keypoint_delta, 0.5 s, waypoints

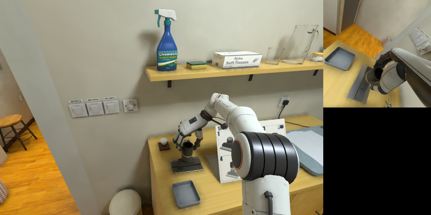R 144 574 603, 0 100 1, -100 0 -7, 51, tips 21 31 177, 34 102 178, 9 104 178, -15 61 79, -31 59 72. Base. Camera 1599, 0 48 88, 100 0 0

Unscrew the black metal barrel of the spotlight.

R500501501504500497495500499t500499500i500502500m500501500r500500500l501500500 B500500500
